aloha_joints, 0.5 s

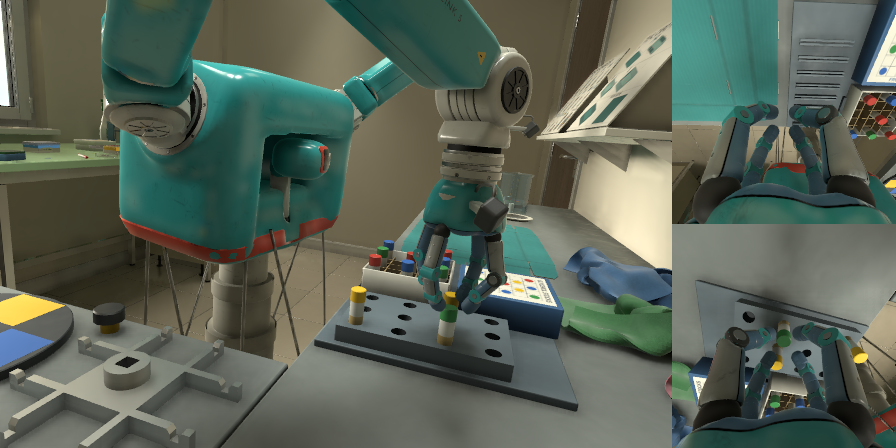R joints 113 61 -107 109 110 -67 -96, 446 -211 86, 0 0 -100, -92 38 0, 29, tips 0 -21 123, 22 0 123, 0 22 124, -22 0 123. L joints 135 63 -117 116 -53 68 24, 395 193 178, -2 -1 -100, 81 -59 -1, 21, tips 0 17 123, 17 0 123, 0 -17 123, -17 0 123. Torso joints 339. Base. Camera 508 -655 250, -42 88 -22, 89 44 8
[2.359, 1.092, -2.041, 2.016, -0.930, 1.179, 0.423, 0.16, 0.000, 0.017, 0.123, 0.017, 0.000, 0.123, 0.000, -0.017, 0.123, -0.017, 0.000, 0.123, 1.973, 1.061, -1.875, 1.909, 1.915, -1.162, -1.667, 0.23, 0.000, -0.021, 0.123, 0.022, 0.000, 0.123, 0.000, 0.022, 0.124, -0.022, 0.000, 0.123, 0.339, 0.000, 0.000, 0.000]

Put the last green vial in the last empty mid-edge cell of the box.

[2.359, 1.092, -2.041, 2.016, -0.930, 1.179, 0.423, 0.17, 0.000, 0.017, 0.123, 0.018, 0.000, 0.123, 0.000, -0.017, 0.123, -0.017, 0.000, 0.123, 1.944, 1.046, -1.881, 1.909, 1.885, -1.136, -1.653, 0.07, 0.000, -0.011, 0.123, 0.012, 0.000, 0.123, 0.000, 0.010, 0.124, -0.011, 0.000, 0.123, 0.339, 0.000, 0.000, 0.000]
